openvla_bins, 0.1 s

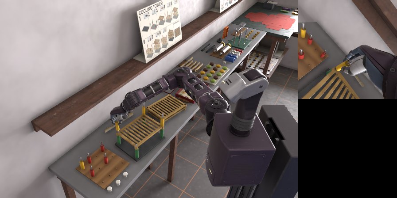R -164 125 1341, -1 79 61, -90 -27 34, 11, tips 13 28 104, 20 52 105, 5 50 105, -8 35 47, -19 35 42. Base. Camera 1090, 1 -79 -61

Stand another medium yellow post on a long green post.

128 130 129 128 128 128 0 128 128 128 128 128 128 128 128 128 128 128 128 128 128 128 128 128 128
